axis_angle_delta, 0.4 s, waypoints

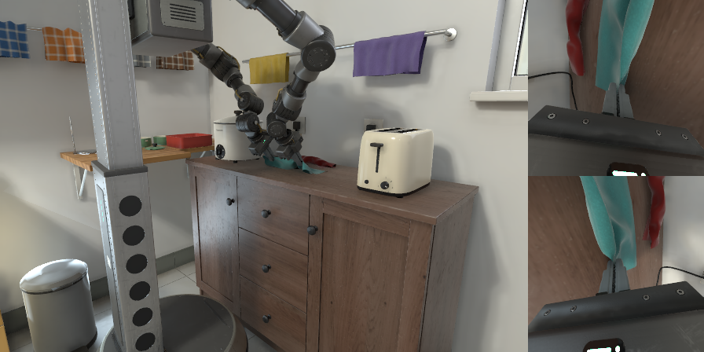R 538 -102 849, 65 8 -76, 75 10 65, 2. L 515 53 847, 65 9 -75, -75 -10 -66, 2. Base. Camera -315 -1018 1080, 58 79 -23, 80 -59 -1

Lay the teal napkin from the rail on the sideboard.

right position: -2.2 -0.3 -1.4; rotation: 0.23 -0.97 0.06 1.3; gripper: 0.0
left position: -2.1 -0.4 -1.3; rotation: -0.03 -1.00 0.00 0.8; gripper: 0.0
base: 0.0 0.0 0.0
